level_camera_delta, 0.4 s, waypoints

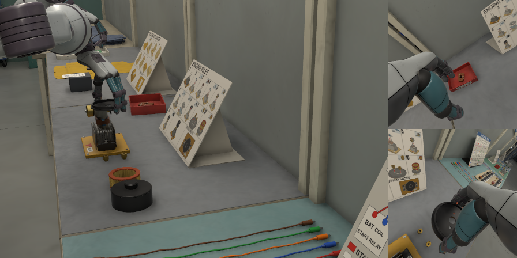R -283 424 1561, 1 100 0, 67 0 -74, 106, tips 21 -5 153, 34 121 155, 9 122 154. L -446 322 2130, -1 100 0, -96 -1 -26, 80, tips 21 -8 153, 34 -108 155, 9 -108 154. Base. Camera 628, -1 31 95, 100 3 0

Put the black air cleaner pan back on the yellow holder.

R450468648499550500485t500515501i499492501m500494500 L500500500500500500499t500500500i501500500m500500500 B500500500
